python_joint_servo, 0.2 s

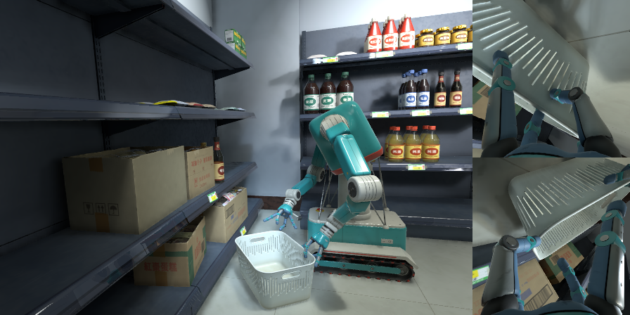R joints 40 4 -57 75 18 -26 -8, 386 153 212, 29 75 -59, 21 55 81, 39, tips 0 -30 121, 94 0 111, 0 23 120, -94 0 111. L joints 0 46 -56 106 -48 -66 118, 231 356 157, 60 30 -74, -67 -33 -67, 0, tips 0 6 121, 82 0 119, 0 -6 123, -82 0 119. Torso joints 16. Camera 176 1565 772, 29 -95 -13, -96 -29 -4
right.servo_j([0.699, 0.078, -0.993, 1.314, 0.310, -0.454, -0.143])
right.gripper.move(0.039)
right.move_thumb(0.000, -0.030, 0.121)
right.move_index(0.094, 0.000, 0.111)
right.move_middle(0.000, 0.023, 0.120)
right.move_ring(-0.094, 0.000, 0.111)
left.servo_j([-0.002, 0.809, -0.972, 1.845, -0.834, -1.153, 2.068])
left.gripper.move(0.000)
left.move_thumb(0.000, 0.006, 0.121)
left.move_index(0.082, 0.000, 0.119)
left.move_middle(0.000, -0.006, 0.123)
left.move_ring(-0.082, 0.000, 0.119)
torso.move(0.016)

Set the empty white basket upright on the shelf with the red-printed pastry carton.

right.servo_j([0.694, 0.077, -0.997, 1.295, 0.313, -0.414, -0.147])
right.gripper.move(0.054)
right.move_thumb(0.000, -0.033, 0.123)
right.move_index(0.096, 0.000, 0.108)
right.move_middle(0.000, 0.034, 0.123)
right.move_ring(-0.096, 0.000, 0.108)
left.servo_j([0.009, 0.823, -0.980, 1.849, -0.836, -1.131, 2.047])
left.move_thumb(0.000, -0.014, 0.105)
left.move_index(0.084, 0.000, 0.118)
left.move_middle(0.000, 0.030, 0.088)
left.move_ring(-0.078, 0.000, 0.121)
